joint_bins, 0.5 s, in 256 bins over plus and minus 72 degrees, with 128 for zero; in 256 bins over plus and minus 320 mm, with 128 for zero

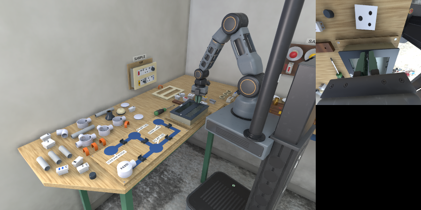R joints 2 24 133 0 23 -108, 387 -12 79, 1 0 -100, -96 -28 -1, 8. Torso joints 577. Base. Camera -288 922 626, 68 -57 -46, -65 -76 0

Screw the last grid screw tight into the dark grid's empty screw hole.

128 129 128 128 127 128 1 128 128 128 128
